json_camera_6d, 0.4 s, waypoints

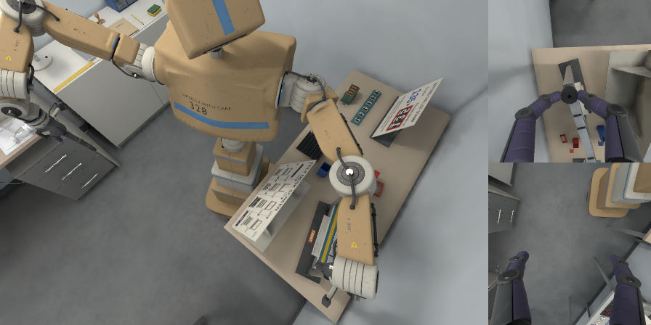R -621 -69 839, 5 41 91, 96 24 -17, 126, tips 0 -74 146, 0 74 147. L 269 358 722, 5 41 91, -78 -55 30, 21, tips 0 19 145, 0 -19 146. Base. Camera 1149, -5 -41 -91
{"right": {"position": [-0.621, -0.069, 0.839], "rotation": [0.291, -0.879, 0.378, 0.955, 0.244, -0.167], "gripper": 0.126, "thumb": [0.000, -0.074, 0.146], "index": [0.000, 0.074, 0.147]}, "left": {"position": [0.269, 0.358, 0.722], "rotation": [-0.626, 0.723, -0.291, -0.778, -0.553, 0.299], "gripper": 0.021, "thumb": [0.000, 0.019, 0.145], "index": [0.000, -0.019, 0.146]}, "base": [0.000, 0.000, 0.000]}

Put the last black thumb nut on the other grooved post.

{"right": {"position": [-0.622, -0.069, 0.839], "rotation": [0.291, -0.879, 0.378, 0.955, 0.244, -0.168], "gripper": 0.126, "thumb": [0.000, -0.074, 0.146], "index": [0.000, 0.074, 0.147]}, "left": {"position": [0.272, 0.359, 0.728], "rotation": [-0.631, 0.721, -0.286, -0.773, -0.556, 0.304], "gripper": 0.006, "thumb": [0.000, 0.005, 0.140], "index": [0.000, 0.002, 0.138]}, "base": [0.000, 0.000, 0.000]}
